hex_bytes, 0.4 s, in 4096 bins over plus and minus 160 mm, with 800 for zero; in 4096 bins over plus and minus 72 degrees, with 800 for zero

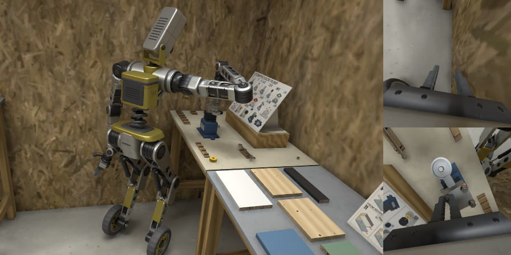R 196 450 1573, 0 100 0, -100 0 6, 12. L -549 1082 1727, -51 86 2, -9 -8 99, 40. Base. Camera 1448, 4 36 93, 99 -11 0

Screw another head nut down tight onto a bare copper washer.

8047FE8017FE7F9DB3FFF800800800800800800A38800800800
